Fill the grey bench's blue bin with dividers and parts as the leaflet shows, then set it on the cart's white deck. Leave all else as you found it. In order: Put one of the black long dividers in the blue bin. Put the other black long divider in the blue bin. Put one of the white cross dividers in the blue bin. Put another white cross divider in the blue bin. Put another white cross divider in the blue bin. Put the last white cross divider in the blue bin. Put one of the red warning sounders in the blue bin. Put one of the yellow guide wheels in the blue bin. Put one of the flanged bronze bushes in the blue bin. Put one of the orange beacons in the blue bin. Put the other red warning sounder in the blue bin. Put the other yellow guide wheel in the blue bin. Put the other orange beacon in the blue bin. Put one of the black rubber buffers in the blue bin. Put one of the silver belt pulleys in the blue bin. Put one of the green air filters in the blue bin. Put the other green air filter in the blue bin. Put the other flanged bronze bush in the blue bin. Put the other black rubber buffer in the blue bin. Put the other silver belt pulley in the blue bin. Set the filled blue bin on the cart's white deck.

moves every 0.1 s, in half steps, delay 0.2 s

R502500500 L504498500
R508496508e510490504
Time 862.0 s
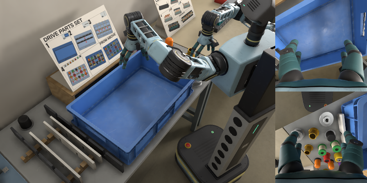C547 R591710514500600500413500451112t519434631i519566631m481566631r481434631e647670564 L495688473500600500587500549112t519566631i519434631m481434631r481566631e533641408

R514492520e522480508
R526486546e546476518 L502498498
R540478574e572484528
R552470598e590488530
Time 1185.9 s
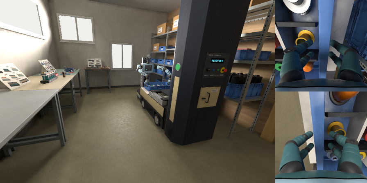C518 R564665875500600500597500526040t518472631i519528631m481527631r481471631e516581928 L703665914500600500596500526040t518528631i519472631m481472631r481528631e684582983

R498468501 L498466504
R498438501 L499436503
R498410504e481452496 L497410502
R497390507e476440497 L497390507
R495382518 L494382516e526444528
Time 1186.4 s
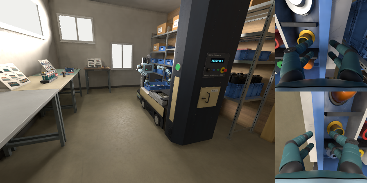C518 R564658875500600500597500526040t518472631i519528631m481527631r481471631e513576927 L703658914500600500596500526040t518528631i519472631m481472631r481528631e688578986

R487390542 L487390542e533442553
R480408571 L479408572
R473440595 L472440598
R467468609 L469466608
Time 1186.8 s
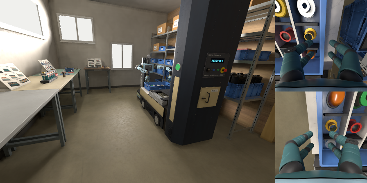C518 R563641878500600499597500526040t518472631i519528631m481527631r481471631e507567928 L702641916500600499596500526040t518528631i519472631m481472631r481528631e692570991

R468486603 L470486602
R473494588 L474494587
R480498564 L480498564
R487500542 L487500545
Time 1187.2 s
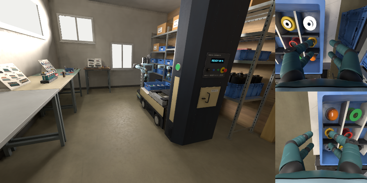C518 R558633897500600499597500526040t518472631i519528631m481527631r481471631e490562934 L697633935501600499596499526040t518528631i519472631m481472631r481528631e701567999

R492500524 L492500524
hold
hold
hold
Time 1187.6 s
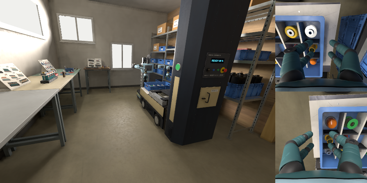C518 R556633904500600500597500526040t518472631i519528631m481527631r481471631e487562935 L695633942500600500596500526040t518528631i519472631m481472631r481528631e701567999

hold
hold
hold
hold
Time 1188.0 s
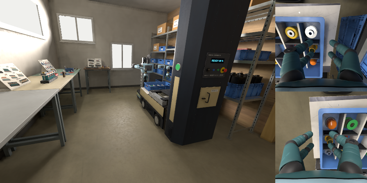C518 R556633904500600500597500526040t518472631i519528631m481527631r481471631e487562935 L695633943500600500596500526040t518528631i519472631m481472631r481528631e701567999

L498500501
hold
hold
hold
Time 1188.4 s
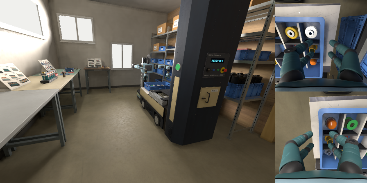C518 R556633904500600500597500526040t518472631i519528631m481527631r481471631e487562935 L695633943500600500596500526040t518528631i519472631m481472631r481528631e701567999

done
